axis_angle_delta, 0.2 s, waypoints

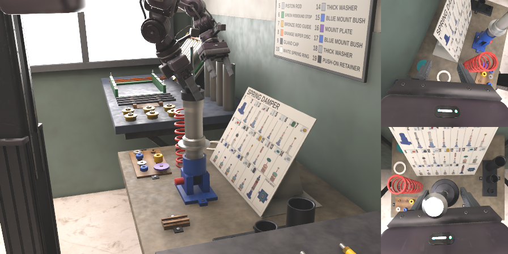R 430 -38 316, 44 15 -89, 34 -94 1, 79. L 545 315 301, 30 -51 -81, -86 -50 0, 66. Base. Camera 424 -1138 575, 0 95 -31, 100 -1 -3

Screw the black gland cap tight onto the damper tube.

right position: 0.0 -0.1 0.1; rotation: 0.02 0.00 1.00 22.5
left position: 0.0 -0.1 0.0
